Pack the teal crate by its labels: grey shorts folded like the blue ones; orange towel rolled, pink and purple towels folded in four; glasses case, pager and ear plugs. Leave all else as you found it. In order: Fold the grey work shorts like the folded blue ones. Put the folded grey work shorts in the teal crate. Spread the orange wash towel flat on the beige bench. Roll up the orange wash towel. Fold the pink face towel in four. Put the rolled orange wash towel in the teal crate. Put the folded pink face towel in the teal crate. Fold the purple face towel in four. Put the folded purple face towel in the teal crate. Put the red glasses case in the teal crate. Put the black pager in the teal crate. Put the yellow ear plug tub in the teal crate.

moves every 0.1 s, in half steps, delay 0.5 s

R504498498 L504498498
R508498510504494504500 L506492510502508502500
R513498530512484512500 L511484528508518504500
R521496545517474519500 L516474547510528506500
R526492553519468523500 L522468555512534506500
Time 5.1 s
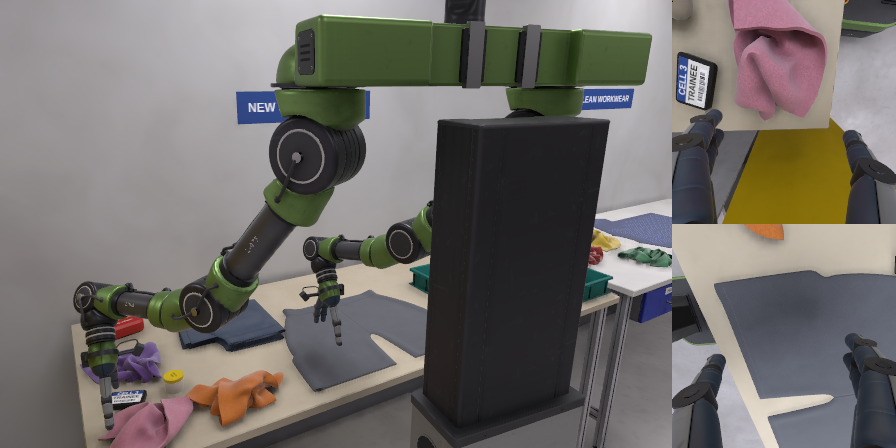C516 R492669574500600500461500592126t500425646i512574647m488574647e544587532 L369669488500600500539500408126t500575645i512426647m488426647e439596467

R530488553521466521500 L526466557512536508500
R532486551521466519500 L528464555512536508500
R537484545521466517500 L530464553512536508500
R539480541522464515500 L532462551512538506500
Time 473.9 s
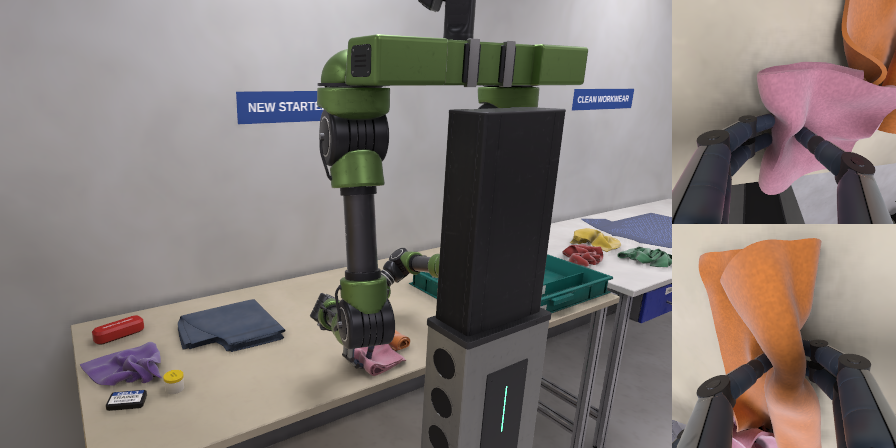C516 R527693631475596485582529549014t500485644i512516645m488515645e590613576 L517693573523596516579472554019t500518644i512483646m488482646e512612476

hold
R502498498498500504500 L504486500500500498500t500485493i500512495
R500496498498500506500 L506472502502500496500i500513495m500510496
R500494498496500508500 L506462504504500494500
R500492498496500508500 L508458506504500492500t500485493
R500488498 L510458508502500496500
R498486498 L514460510500500500500m500510497
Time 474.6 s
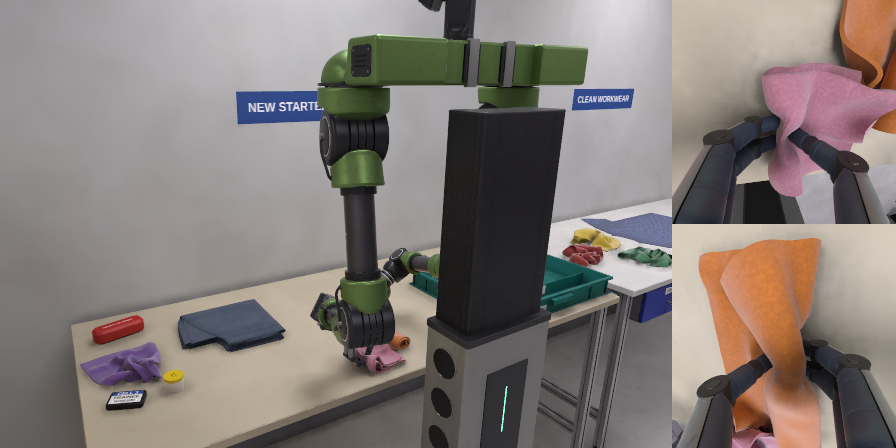C516 R527693631475596485582529549014t500485644i512516645m488515645e591613576 L517692573523596516579472554007t500512643i512488645m488488644e512612476

R496484498i500493499 L516462513498500502500
R496484498 L516464515498500504500
R496484498t500510496i500493498 L516464515498500504500t500484493
R496484498 L516464515498500504500m500510496
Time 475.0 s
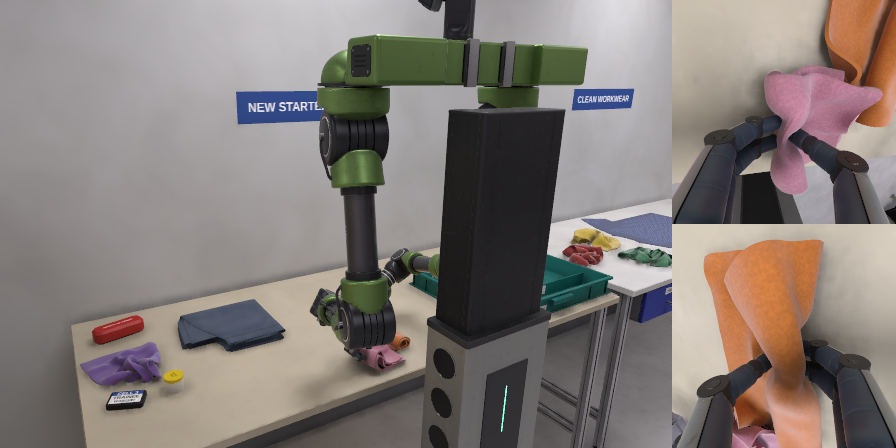C516 R527692631472594483581533548014t500485644i512516645m488514645e591613577 L518687574526595518578469554006t500512643i512489644m488489644e512612475

R494482498i500493498m500493498 L516466515498500504500
R492478498 L516466515500500504500
R490476498 L516468515500500504500
R490474500 L514468514502500504500
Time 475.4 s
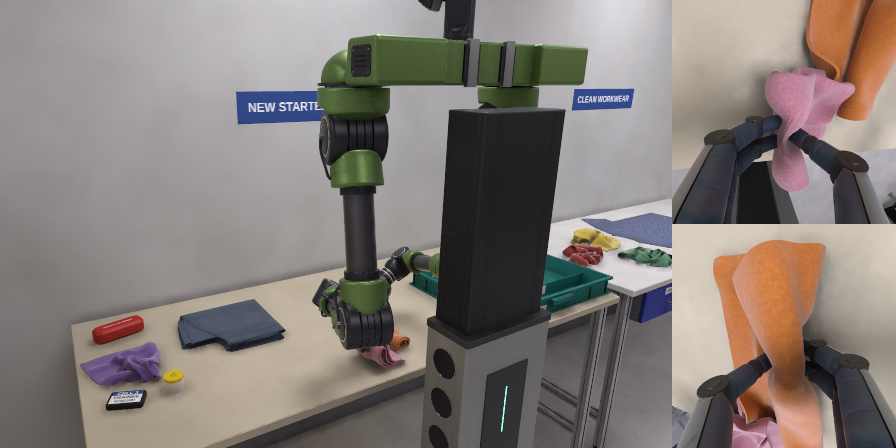C516 R526690631471594483581534548013t500484644i512516645m488514645e591613576 L520682576525595517579470554006t500512643i512489644m488489644e511612475

R490474500 L514468514502500504500
R490474500500500502500 L514468514502500504500i500513495m500511496
R490474498 L514468514
R490474498 L514468514502500504500
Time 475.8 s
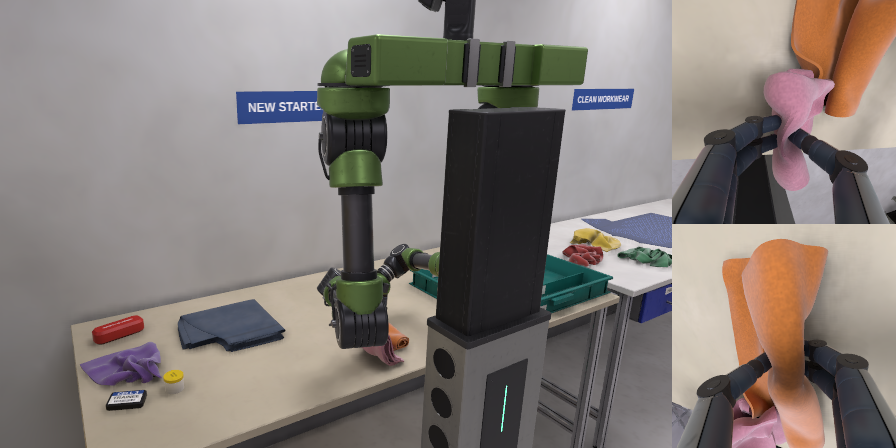C516 R525687631471594483581534548013t500484644i512515645m488514645e591613575 L523675579522596516579473554006t500512643i512489645m488489644e508612476

R488472500 L512466514502500504500
R488470500 L508466512502502504500
R486468502 L504464512502502504500
R488468502 L502464510502502506500
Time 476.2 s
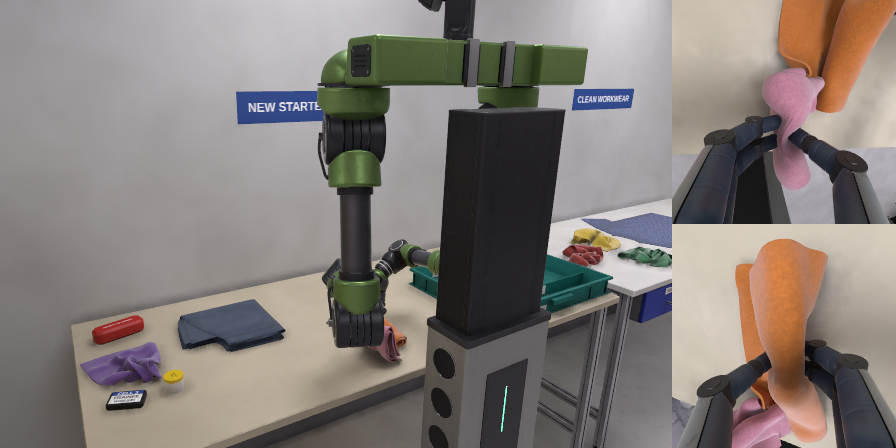C516 R523683631471594483581534548013t500484644i512515645m488514645e591613575 L525671581520597516580475554006t500512643i512489645m488489644e507613477

R488468502 L504464512502502506500
R488468502 L504464512502504506500
R488468502 L504464512502504504500
R488468502 L502466510502504504500
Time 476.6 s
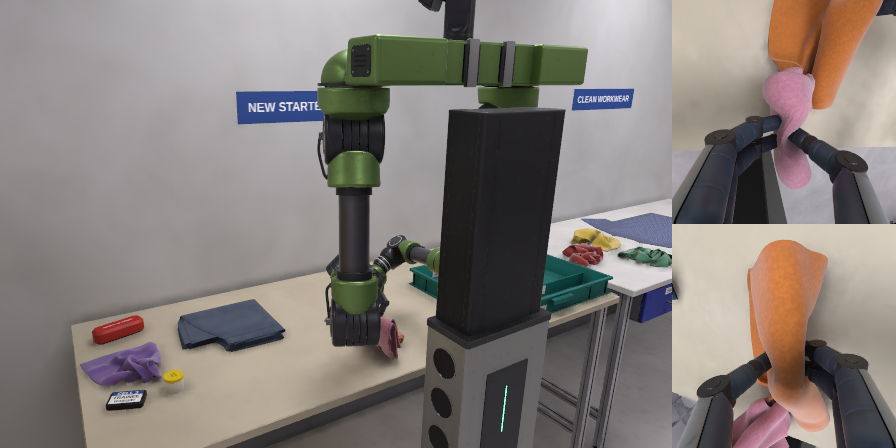C516 R521679632471594483581534548013t500484644i512515645m488514645e591613575 L526665584518597517581476554006t500512643i512489645m488489644e506613479

R492478500 L502476506
hold
R498494498
hold
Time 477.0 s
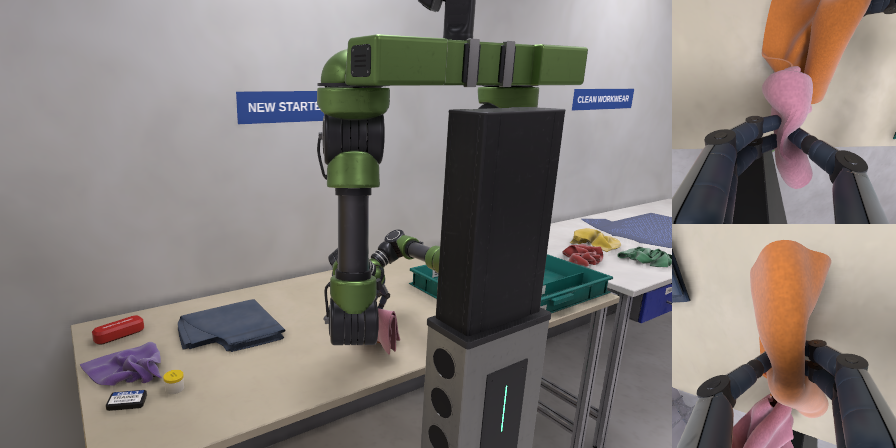C516 R519674632471594483581534548013t500484644i512515646m488514646e590613575 L527660586515597518582478553006t500512643i512489645m488489644e505613480

hold
hold
hold
L500498498
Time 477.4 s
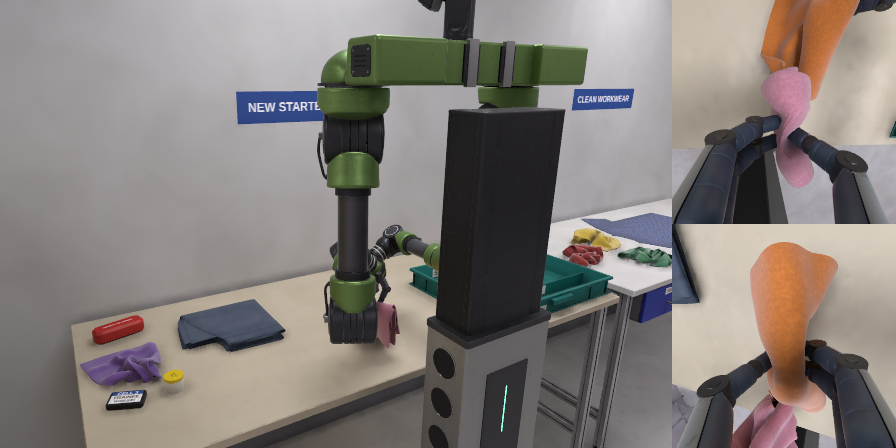C516 R518671632471594483581534548013t500484644i512515646m488514646e590613575 L527656587514597518583479551006t500512643i512489645m488489644e505614482

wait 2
R506508496 L500510494500498500500
R512522496 L498526488500498498500
R516532495 L499538482498496496500
R518538495 L497544480498496494500
R518538495 L497544480498496492500
R518540495 L497544480498496492500
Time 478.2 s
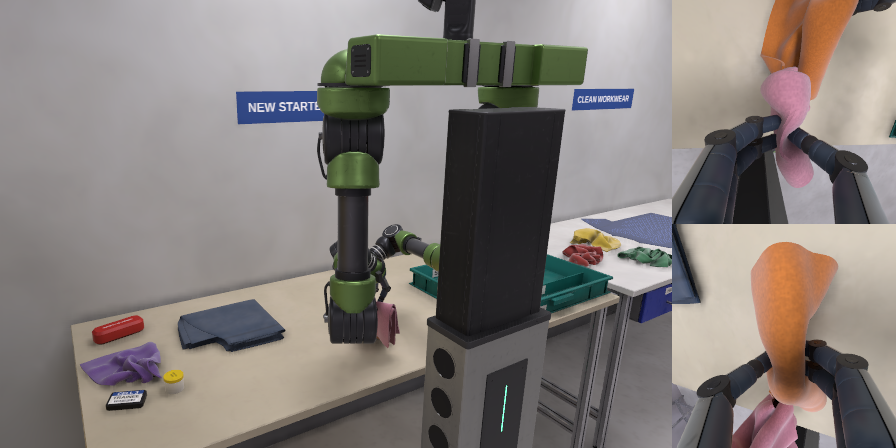C516 R518671632470594483581534548013t500484644i512515646m488514646e590613575 L527656587514597518583479551006t500512643i512489645m488489644e505614482

R518538495 L493544478498498492500
R518534497 L489542476500498492500t500484492
R516532497500500498500 L485542473500500492500
R516532497 L485540473500500492500
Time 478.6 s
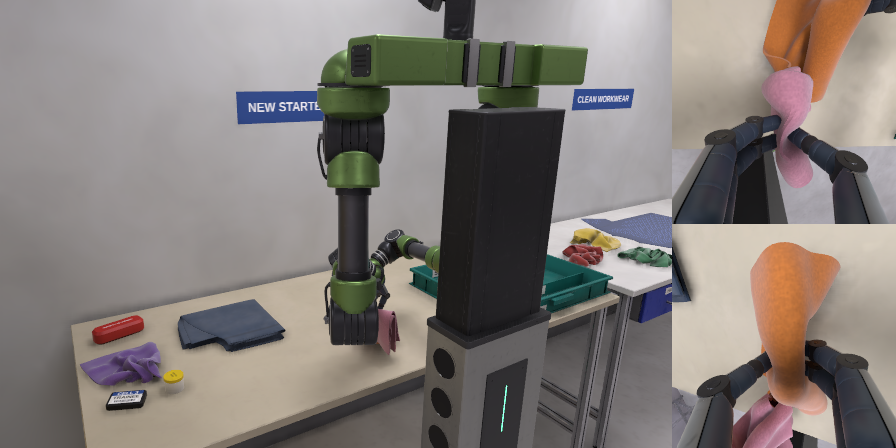C516 R520676632470594483581534548013t500484644i512515646m488514646e590613575 L526662585515597517582478553006t500512643i512489645m488489644e506613480

R516532497502500498500 L483540473500500492500
R516532499502500498500 L483540473502500492500
R516530499502502496500 L485536477502500492500
R514526500502500496500 L487530482
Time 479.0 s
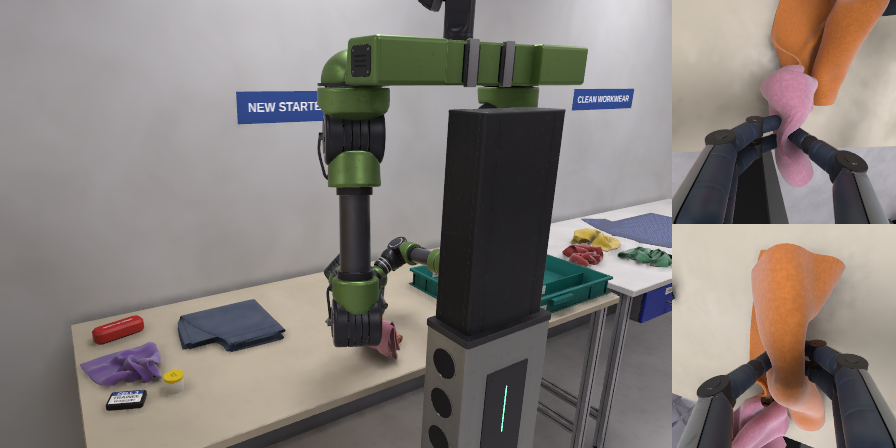C516 R523682632470594483581534548013t500484644i512515646m488514645e591613575 L525669581520597517580474554006t500512643i512489645m488489644e507613477

R512526500504500496500 L490526486
R512524502504500496500 L492522488502500498500
R508518500502500496500 L494516492
hold
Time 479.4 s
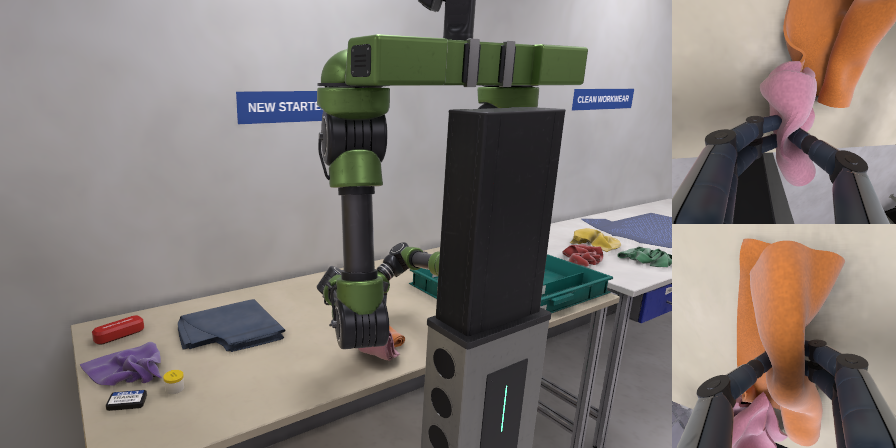C516 R525687631472594483581533549013t500484644i512515646m488514645e591613575 L522676578524595517579470554006t500512643i512489645m488489644e509612475

L498504498
R502502498
L500500498
hold
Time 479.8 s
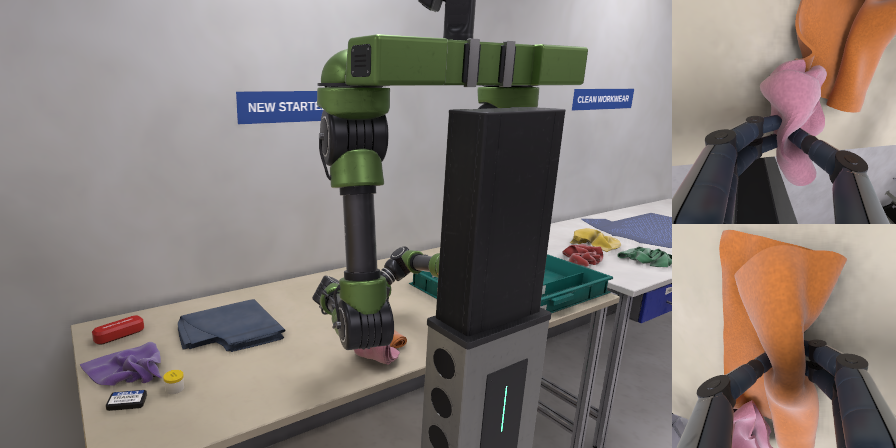C516 R527692632474595485582530549013t500484644i512515646m488514646e591613576 L521680575526595518578468554006t500512643i512490645m488489644e511612474

R502500498502500498500t500510497
R500498498504500494500t500505499i500497499m500497499
R500496498506500492500t500495501i500506501m500506501
R500496498506500490500t500486501i500514501m500515501
R500496498506500488500t500491501i500508501m500508501
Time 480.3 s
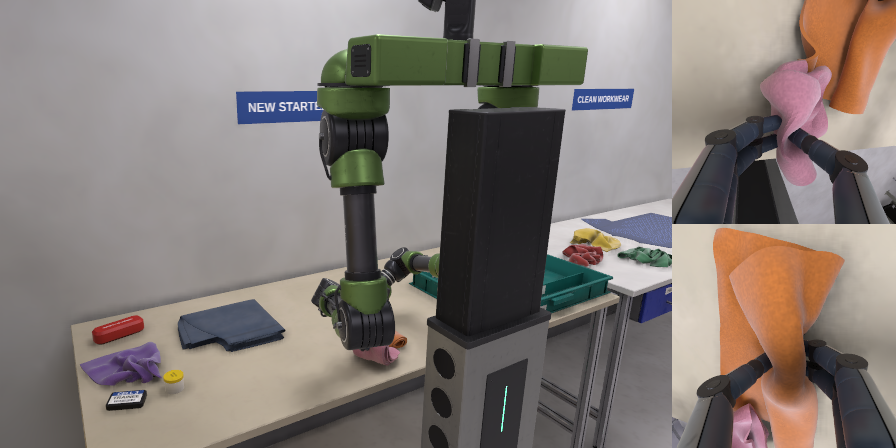C516 R527692632475596485582529549013t500485644i512515646m488514646e591613576 L520681575526595518578468554006t500512643i512490645m488489644e511612474

R500494496506500488500t500485500i500512500m500513500 L502498498500500498500
R500492496506500490500t500494500i500505500m500505500
R500490496506500490500t500489500i500511500m500511500
R502490490506500490500t500496500i500505500m500505500
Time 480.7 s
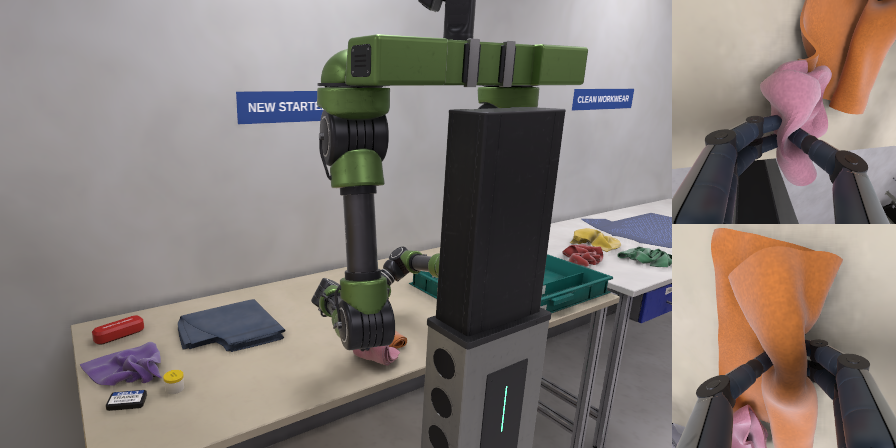C516 R528692632478597487583525550025t500479645i512521646m488520647e591613575 L520681575526595518578468554006t500512643i512490645m488489644e511612474

R509492480t500489500i500512500m500512500
R515494470t500496500i500505500m500505500
R519496465t500489500i500512500m500512500
R519496463t500495500i500505500m500505500
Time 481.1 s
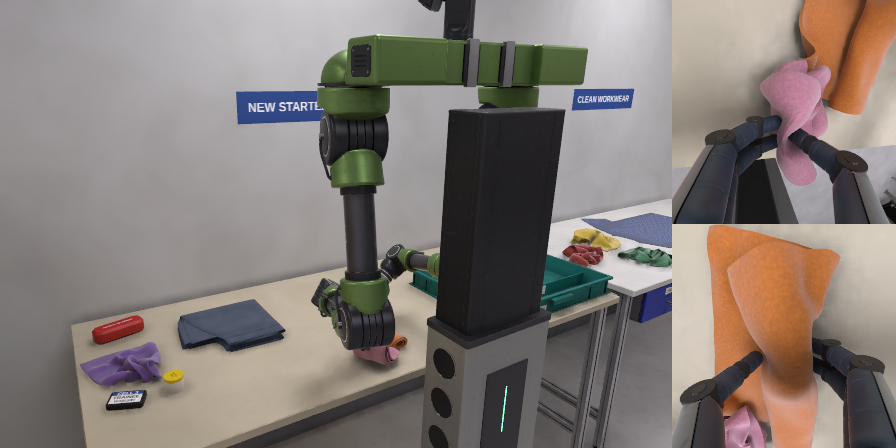C516 R528692632484598490584519550045t500468645i512530647m488530647e591614574 L520681575527595518578467554006t500512643i512490645m488489644e511612474

R521498461t500488500i500512500m500512500
R519498465
R513498474
hold
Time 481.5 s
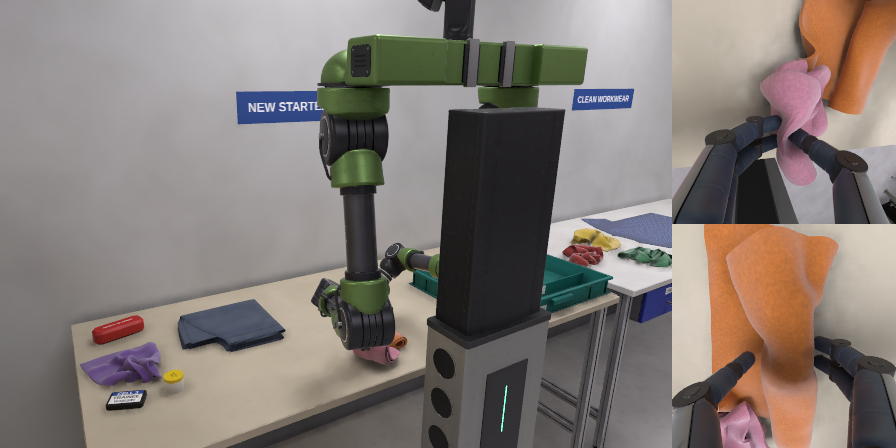C516 R529690628487599493585515551066t500458646i512541647m488541647e593614569 L520681575527595518578467554006t500512643i512490645m488489644e512612474

hold
hold
hold
R500508504498500504500t500504500i500496500m500497500
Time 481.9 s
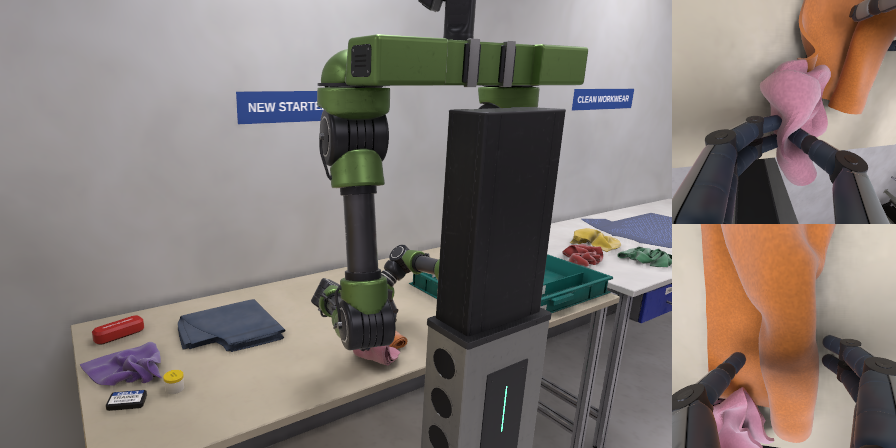C516 R532690622487599493585515551088t500447646i512552647m488552647e596615563 L520681575527595518578467554006t500512643i512490645m488489644e512612474

R502516506496500508500t500508500i500492500m500493500 L500500498
R502518506496500508500t500512500i500489500m500490500
R502512504496500508500t500512500i500489500m500489500
Rt500512500i500489500m500489500
R500504500496500506500t500512500i500488500m500488500
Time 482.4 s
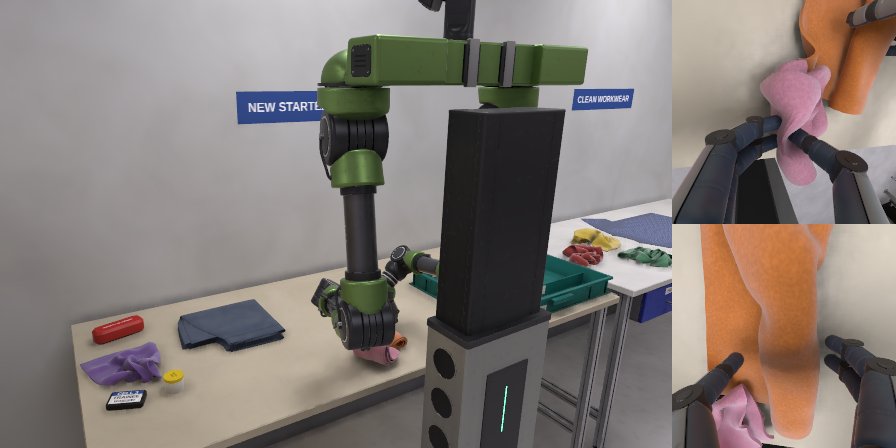C516 R532690622487599492585515551089t500446646i512552647m488552647e596615563 L520681575527595518578467554006t500512643i512490645m488489644e512612474

R500502498496500506500t500512500i500488500m500488500
R502502498496500508500t500512500i500488500m500488500
Rt500512500i500487500m500487500
R502500498498500506500t500506500i500494500m500488500
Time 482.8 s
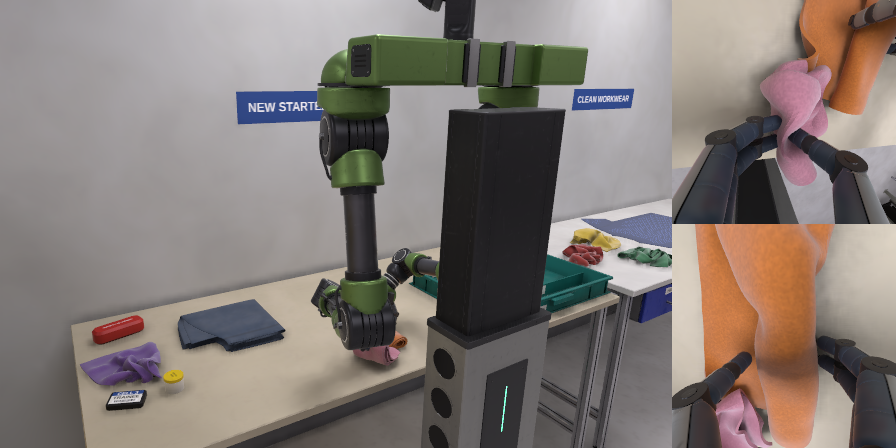C516 R532693623484598490584519550068t500457646i512542647m488543647e596615565 L520681575527595518578467554006t500512643i512490645m488489644e512612474

Rt500506500i500494500m500494500
Rt500504499i500496499m500497499
Rt500510497i500491498m500494498
Rt500515494i500487496m500488496
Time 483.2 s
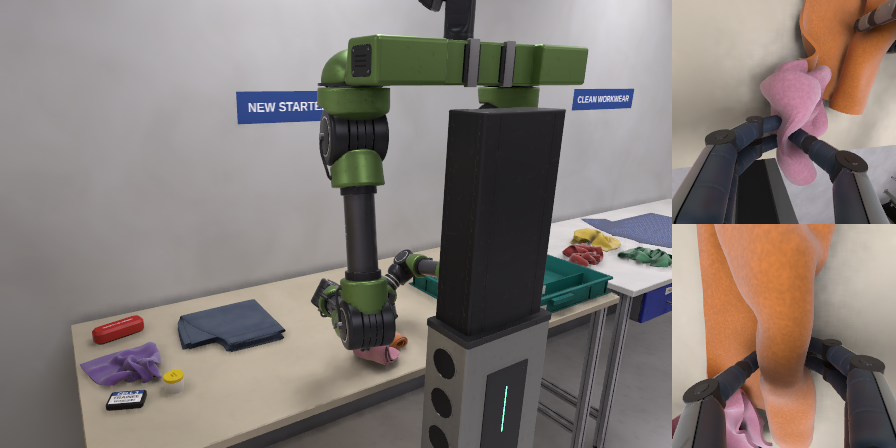C516 R532693623480597488584523550041t500472646i512529647m488530647e595615566 L520681575527595518578467554006t500512643i512490645m488489644e512612474

Rt500516494i500487496m500488496
Rm500490497
Ri500491497m500491497
hold
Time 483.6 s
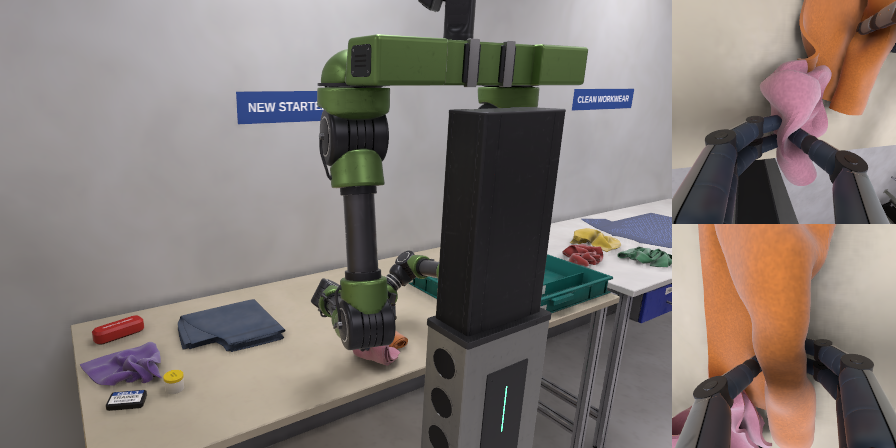C516 R532693623478597487583526550024t500480646i512520647m488520647e595615566 L520681575527595518578467554006t500512643i512490645m488489644e512612474

Rt500511495i500491497
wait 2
R498488498498500504500 L506488504500500502500
R496478498496500508500 L512478508498500504500
R494470498494500510500 L516468515498500504500
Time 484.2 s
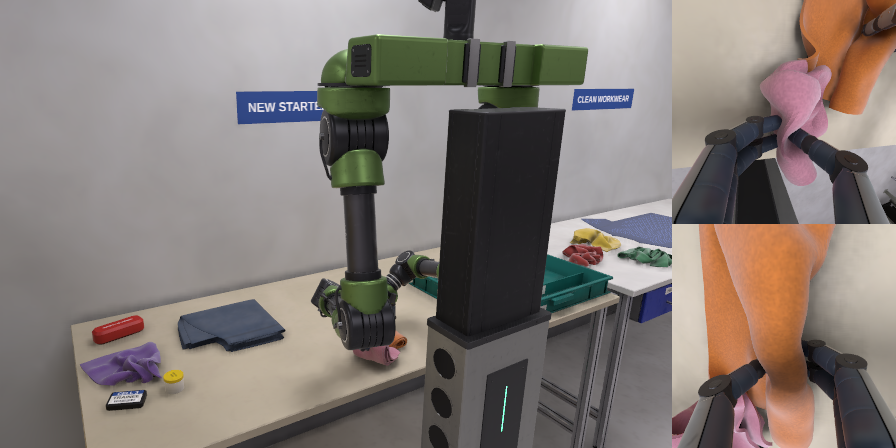C516 R532693623478597487583526550010t500487643i512514645m488514645e595615566 L520681575527595518578467554006t500512643i512490645m488489644e512612474

R494468498494500510500t500511496 L518466515498500504500
R492466500496500508500 L515464517498500504500
R490464500 L515464517500500506500
R486464498498500504500t500512495i500491497 L515464517
R486464498 L513464516502500506500
R486464500498500502500 L513466516
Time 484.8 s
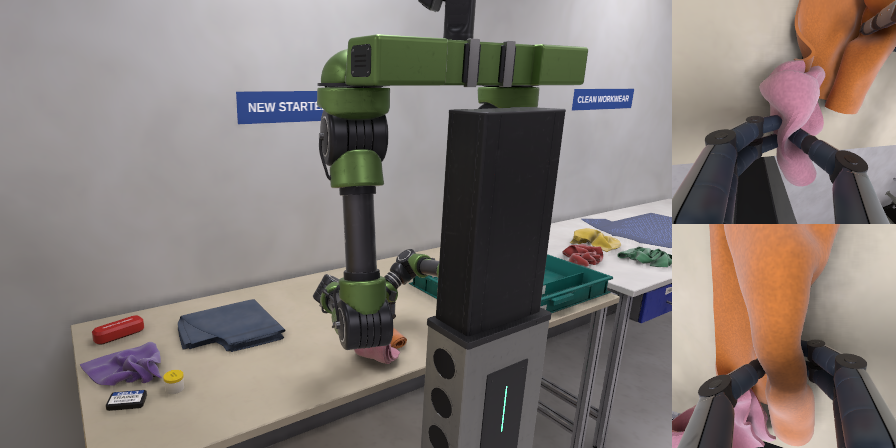C516 R532691623475596485582529549010t500487643i512513645m488514645e596615566 L521678576525595517578469554006t500512643i512490645m488489644e510612475

R486464500 L513464518502500506500
R486464500498500502500 L511466516
R486464500 L508464514502502504500
R488464502500500502500 L504464512504502504500
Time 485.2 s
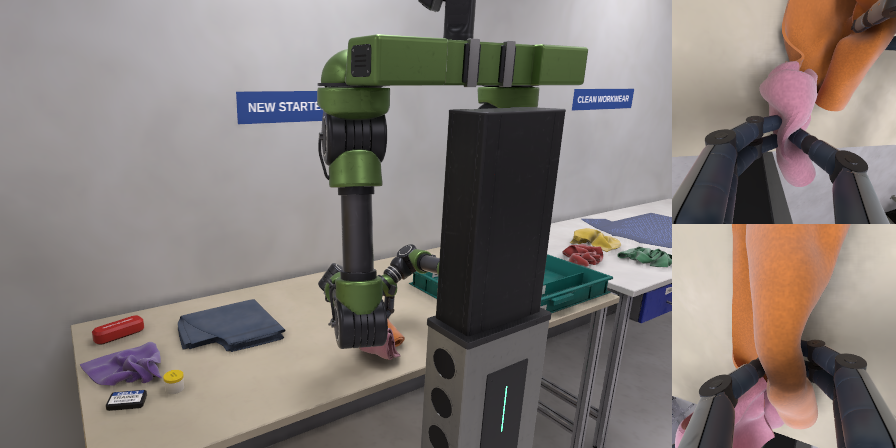C516 R530684623472594483581533548010t500487644i512513645m488514645e596615566 L524672580522596517579472554006t500512643i512489645m488489644e508612476

R488464502 L502464510504504504500
R488464502 L502464510504502504500
R486464502 L502464510504504504500
R486466502 L504464512
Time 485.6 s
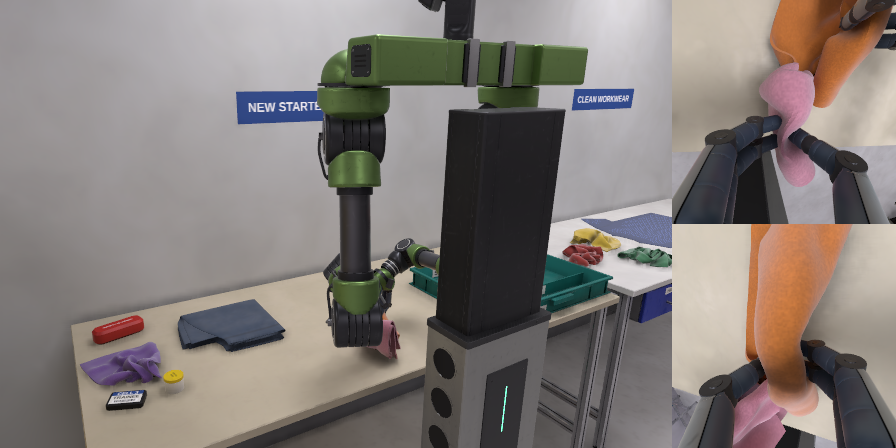C516 R527679623471594483581534548010t500487644i512513645m488514645e596615566 L526667583520596518580474554006t500512643i512489645m488489644e507613478

R488468502 L504466512504504502500
R492476500 L502476508502502502500
L502486502
hold
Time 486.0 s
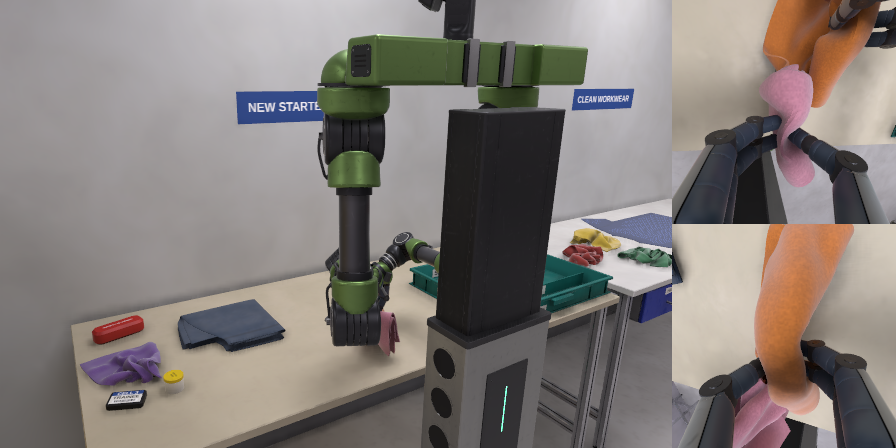C516 R525674623471594483581534548010t500487644i512513645m488514645e595615566 L526662585518597519581475552006t500512643i512489645m488489644e506613479

hold
hold
hold
hold
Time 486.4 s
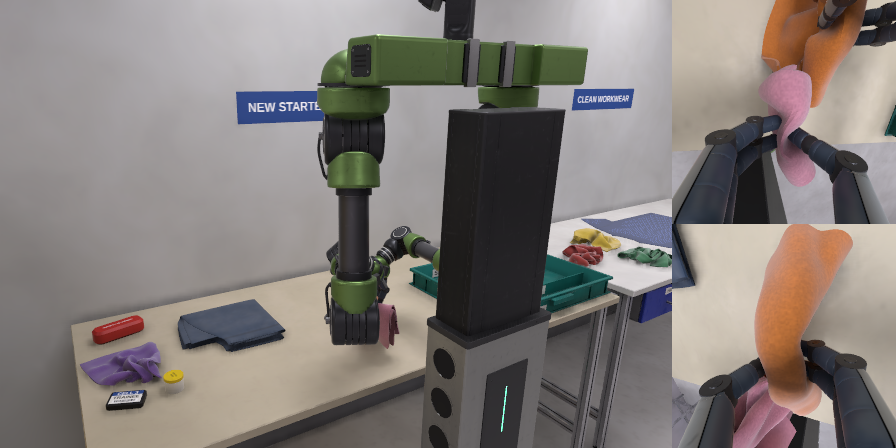C516 R523669624471594483581534548010t500487644i512513645m488514645e595615566 L526657587517597520583475551006t500512643i512489645m488489644e506613480

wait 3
R492484500 L492486500502500502500
R482470499 L482472501504500502500
R474460501 L476460501504500502500
R472456501 L472456501504500502500
R472454501 L472456501504500502500
R472454501 L472456501504500504500
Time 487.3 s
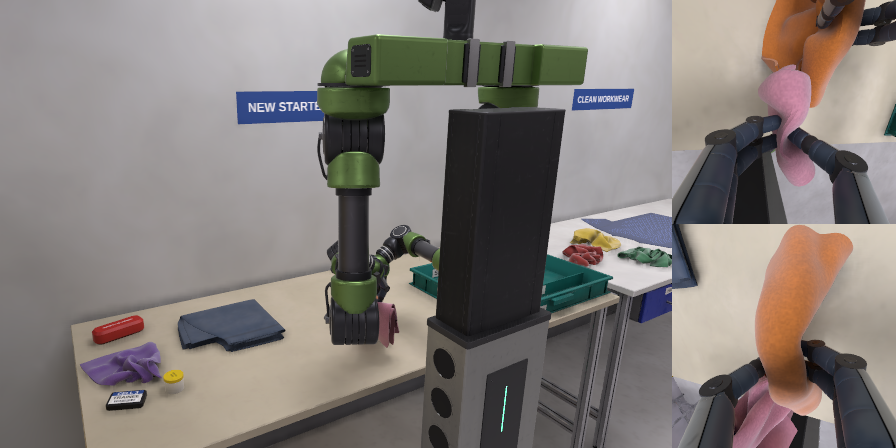C516 R523668624471594483581534548010t500487644i512513645m488514645e595615566 L526656587516597520583476551006t500512643i512489645m488489644e506613481

R470454501 L472456501504500504500
R470454501 L474454501506500504500
R472456501 L472454503
R472456501 L474454503506502502500
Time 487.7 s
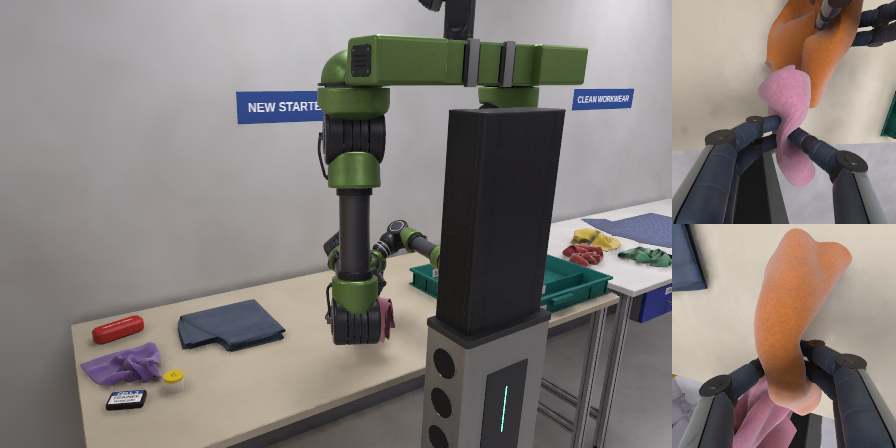C516 R520663624471594483581534548010t500487644i512513645m488514645e594615568 L523651587515596522583475550006t500512643i512489645m488489644e507614481

R472454501 L472456503504500502500
R472456501 L474458501504500502500
R480468499 L482470499
L490482498502500502500
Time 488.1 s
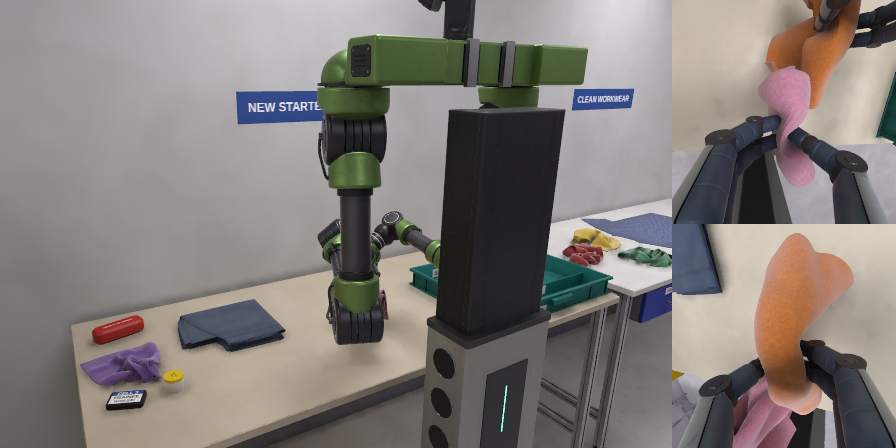C516 R515656625471594483581534548010t500487644i512513645m488514645e592614570 L518644588513596524583476550006t500512643i512489645m488489644e508614482

hold
L500496498
hold
hold
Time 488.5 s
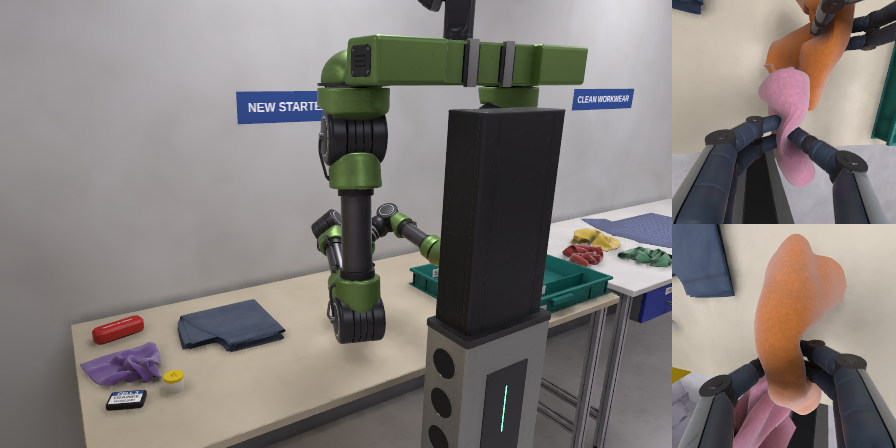C516 R510649625471594483581534548010t500487644i512513645m488514645e589614573 L514637589512596527584475549006t500512643i512489645m488489644e508614484

hold
hold
hold
R502496498 L502496498
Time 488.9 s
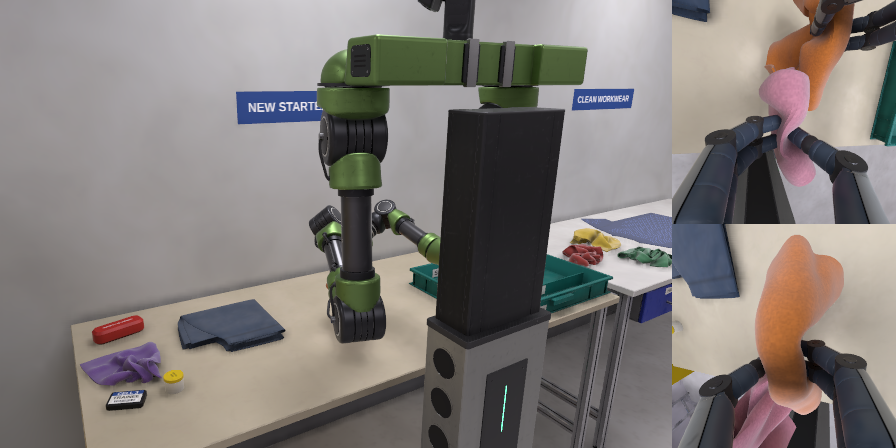C516 R509647625471594483581534548010t500487644i512513645m488514645e588613573 L512635589512595527584476549006t500512643i512489645m488489644e508614485

R502484498e500486500 L502484498e500486502
R502466498e500468500 L502466498e500468502
R500448498e498452502 L500450498e500454504
R500438498e498446502 L500440498e500448504
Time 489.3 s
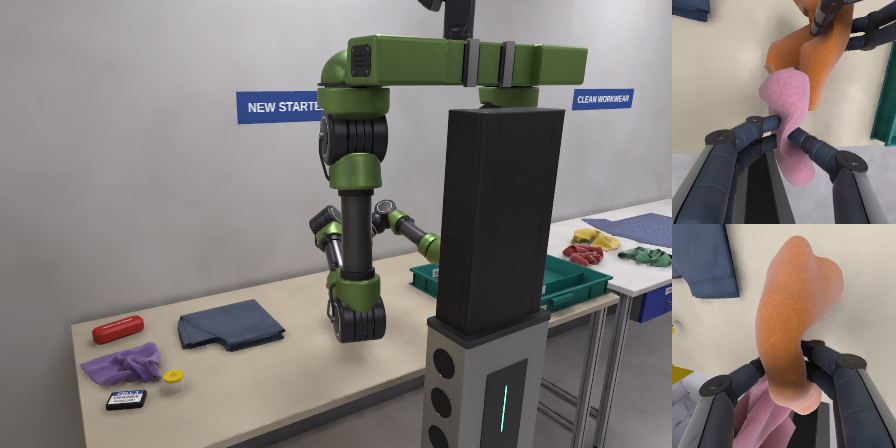C516 R509647625470594483581534548010t500487644i512513645m488514645e588613574 L512635589512595527584476549006t500512643i512489645m488489644e508614485

R500438498e498444502 L500440498e500446504
R502450498e500444500 L502450498e500444500
R502468498e500460500 L502468498e500460498
hold
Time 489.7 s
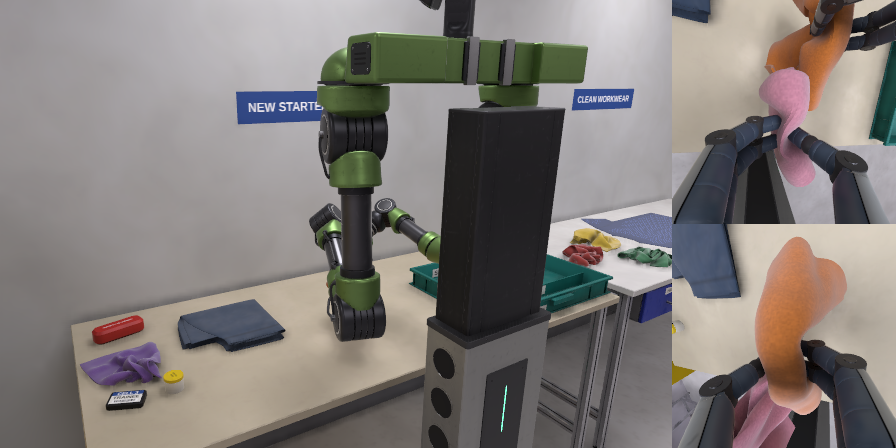C516 R509644625470594483581534548010t500487644i512513645m488514645e588609574 L512632589512595527584476549006t500512643i512489645m488489644e508611485

hold
hold
hold
hold
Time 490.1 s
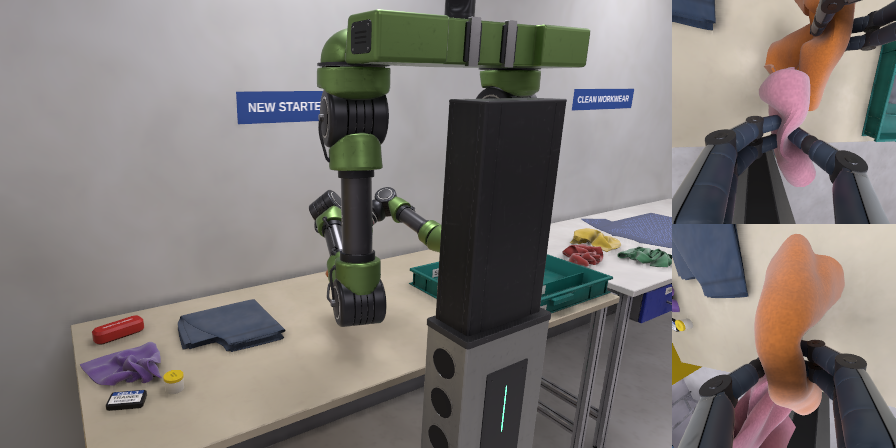C516 R509635625470594483581534548010t500487644i512513645m488514645e588603574 L512623589512595527584476549006t500512643i512489645m488489644e508604485

hold
hold
hold
hold
hold
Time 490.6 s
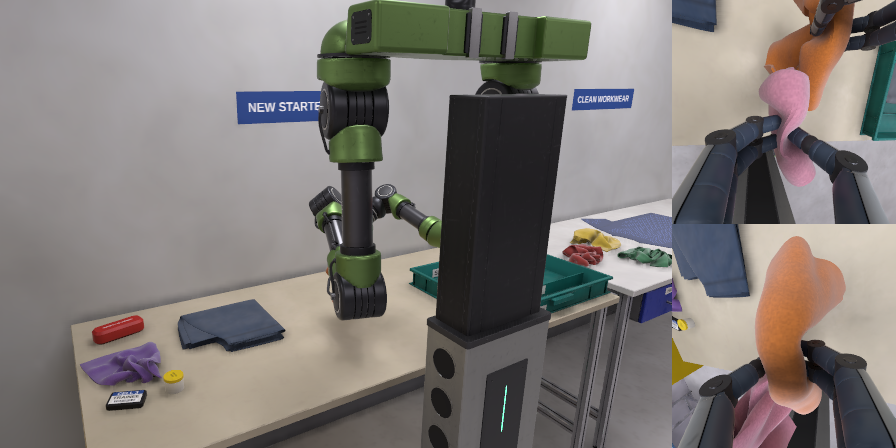C516 R509634625471594483581534548010t500487644i512513645m488514645e588600574 L512622589512595527584476549006t500512643i512489645m488489644e508601485

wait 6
B500497500
B501491500
B501485500
B501480500
B501475500
B502469500
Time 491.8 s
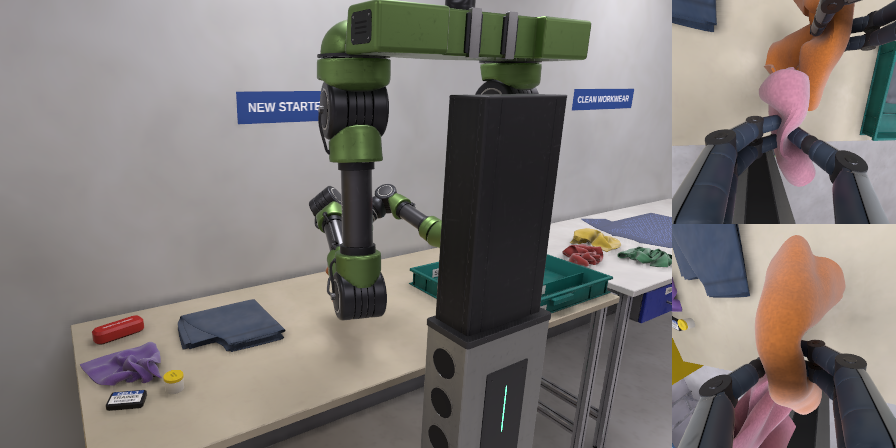C516 R509634625470594483581534548010t500487644i512513645m488514645e588600574 L512622589512595527584476549006t500512643i512489645m488489644e508601485

B503464499
B503459499
B503455500
B503451500
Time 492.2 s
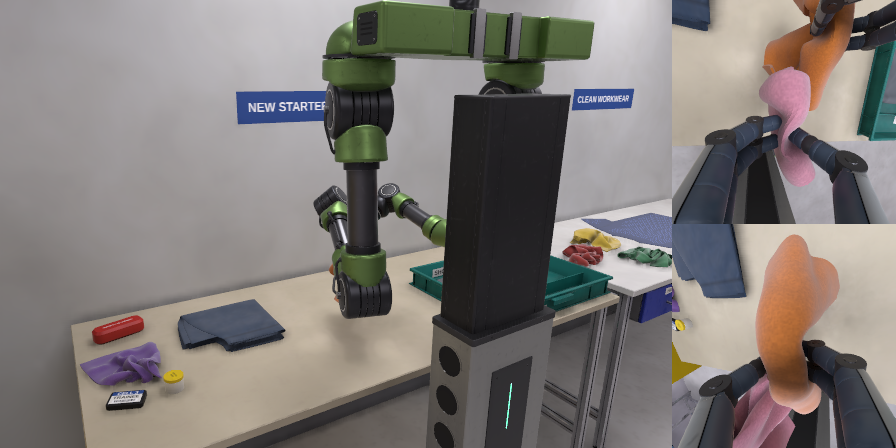C516 R513634628471594483581534548010t500487644i512513645m488514645e593600577 L516622592512595527584475549006t500512643i512489645m488489644e513601488

B503447500
B503443500
B504440499
B504438499
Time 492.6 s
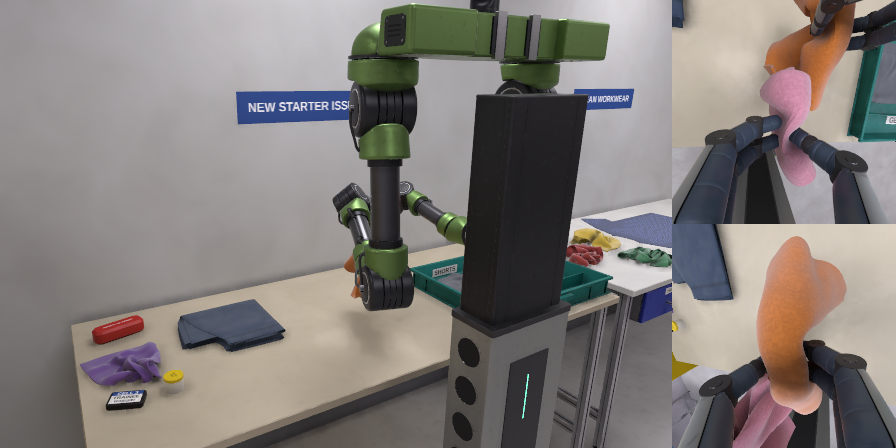C516 R526634637471594483581534548010t500487644i512513645m488514645e606600586 L530622601512595527584476549006t500512643i512489645m488489644e526601497

B504436500
B504434500
B505432499
B505432499
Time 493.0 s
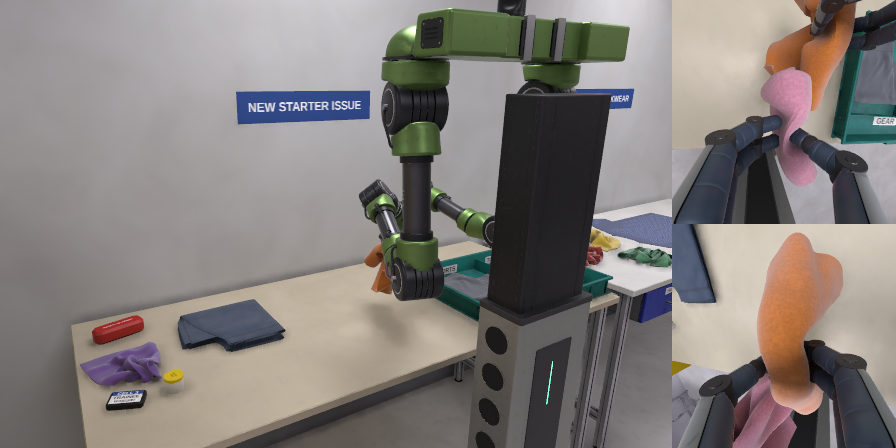C516 R549634652471594483581534548010t500487644i512513645m488514645e631600602 L552622616512595527584476549006t500512643i512489645m488489644e551601514

B504432500
B504432500
B504432499
B504434499
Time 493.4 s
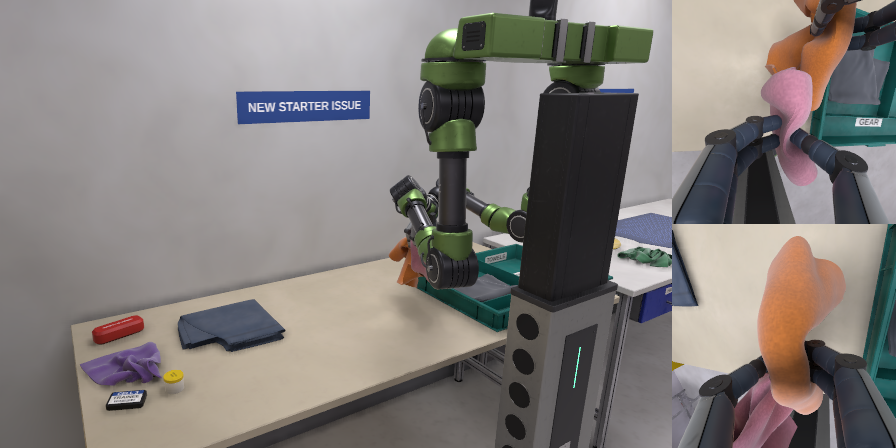C516 R570634667471594483581534548010t500487644i512513645m488514645e649600615 L573622630512595527584476549006t500512643i512489645m488489644e569601526

B504435500
B504437500
B504440499
B504443499
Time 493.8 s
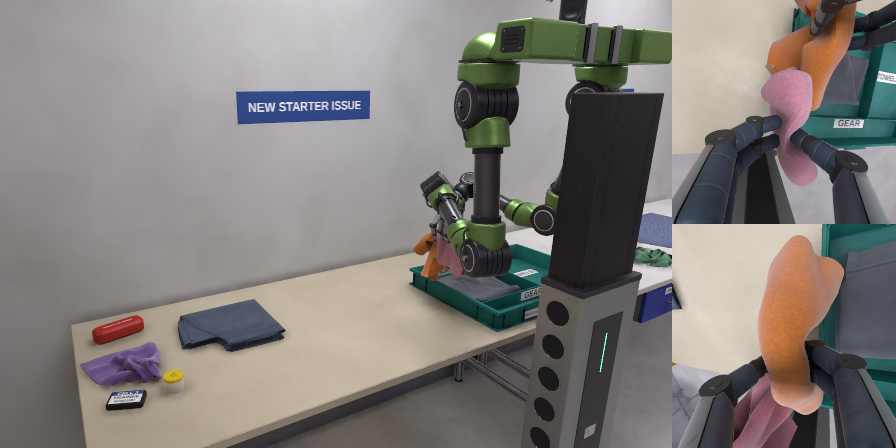C516 R598634686470594483581534548010t500487644i512513645m488514645e681600636 L602622649512595527584476549006t500512643i512489645m488489644e600601548

R498498496 B504447500
B503450500
B503454500
B503459500
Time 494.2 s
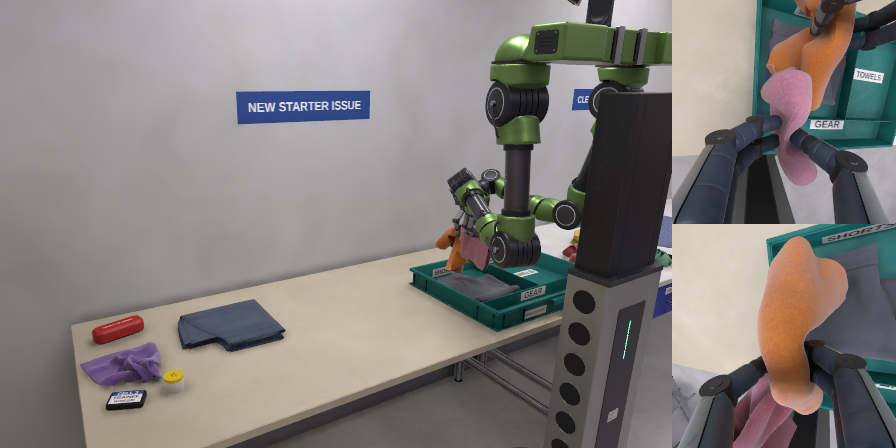C516 R620634700470594483581534548010t500487644i512513645m488514645e699600648 L623622663512596527584476548006t500512643i512489645m488489644e618601560

B502464500
B502468499
B502473499
B501479500
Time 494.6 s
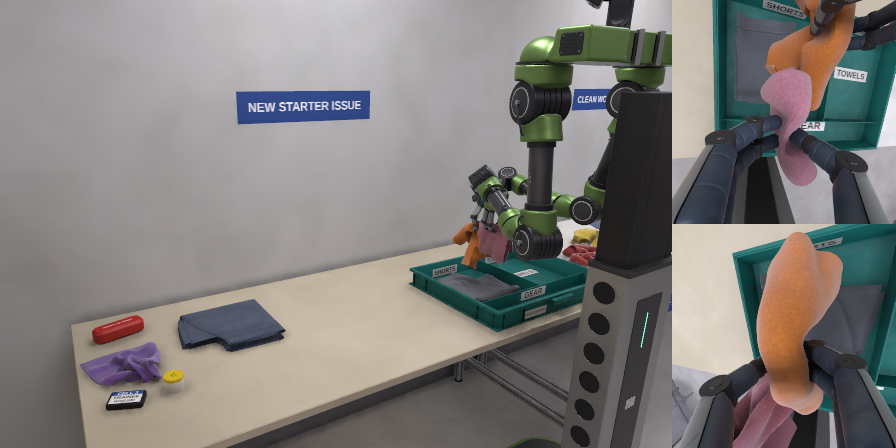C516 R642634715470594483581534547010t500487644i512513645m488514645e723600664 L645622679512596527584476548006t500512643i512489645m488489644e642601576

B501485500
B501491500
B500496500
hold
